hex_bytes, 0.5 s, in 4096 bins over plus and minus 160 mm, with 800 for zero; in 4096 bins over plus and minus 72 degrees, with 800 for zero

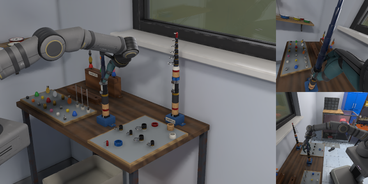R -141 549 1481, -49 87 1, 2 0 100, 24, tips 12 14 105, 13 65 105, 5 37 62. Base. Camera 748, -1 38 92, 100 2 0

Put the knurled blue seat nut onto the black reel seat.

7C5765779609844B4CB1E800800800800800800800800800800800800
